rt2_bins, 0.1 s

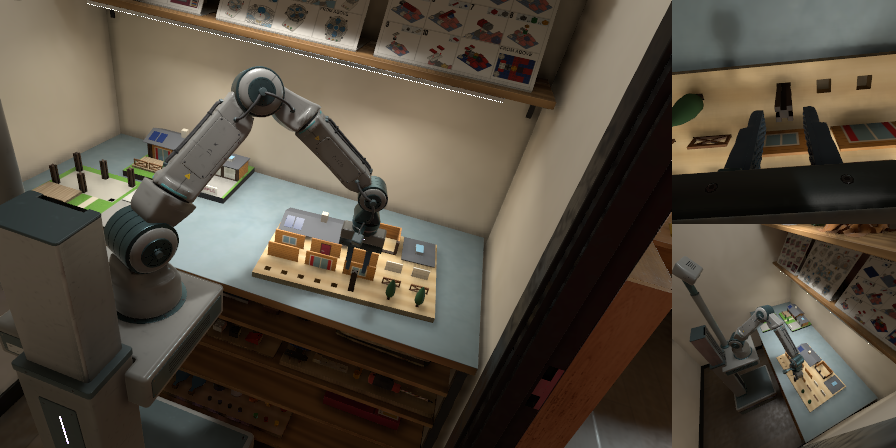R 383 -401 100, 0 0 -100, -9 100 0, 33. Base. Camera -572 -520 854, 82 17 -55, 29 -94 15

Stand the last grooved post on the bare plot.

0 128 128 121 128 128 128 179 128 128 128
